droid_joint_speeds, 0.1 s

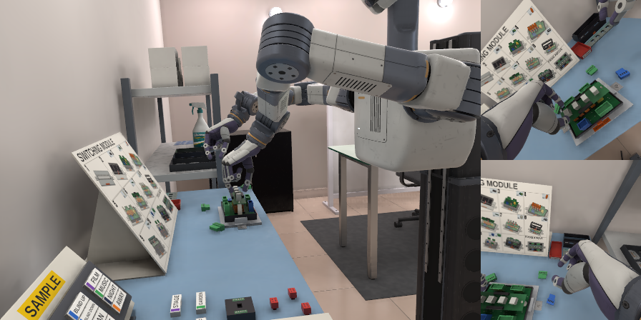R joints 112 84 -115 123 -111 43 -106, 515 -298 164, 13 49 -86, 97 -26 0, 10, tips 15 29 124, 15 65 126, 6 44 75, -10 40 66, -22 39 60. L joints 107 1 -113 107 62 -71 108, 466 -105 98, -1 0 -100, -99 13 0, 12, tips 15 -29 124, 15 -67 126, 6 -44 74, -10 -41 66, -22 -39 59. Torso joints 635. Base. Camera 560 860 351, -11 -98 -18, -99 12 -6

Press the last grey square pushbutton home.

[0.00, 0.00, 0.00, -0.01, 0.01, -0.01, -0.01, 0.89, 0.000, 0.000, 0.000, 0.000, 0.000, 0.000, 0.000, 0.000, 0.000, 0.000, 0.000, 0.000, 0.000, 0.000, 0.000, 0.00, -0.01, 0.00, -0.01, 0.00, 0.00, 0.00, 0.87, 0.000, 0.000, 0.000, 0.000, 0.000, 0.000, 0.000, 0.000, 0.000, 0.000, 0.000, 0.000, 0.000, 0.000, 0.000, 0.000, 0.000, 0.000, 0.00]
